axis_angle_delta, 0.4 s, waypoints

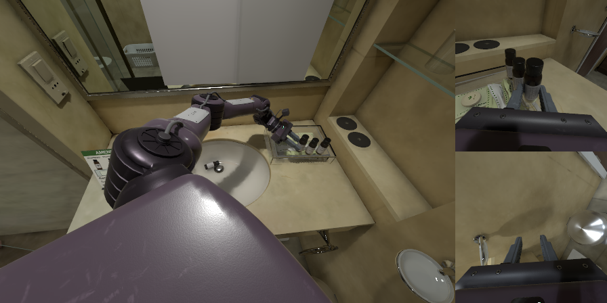R 298 -256 887, 77 -28 -58, -61 -4 -79, 36. L 628 301 911, 38 -85 -37, -91 -41 1, 31. Base. Head 57 52. Camera 96 64 1494, 33 51 -79, 84 -55 0

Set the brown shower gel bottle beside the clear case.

right position: -0.1 0.0 0.0; rotation: 0.84 -0.52 -0.11 0.1
left position: 0.3 -0.1 -0.8; rotation: -0.63 -0.65 -0.43 1.0; gripper: 2.4
base: 0.0 0.0 0.0
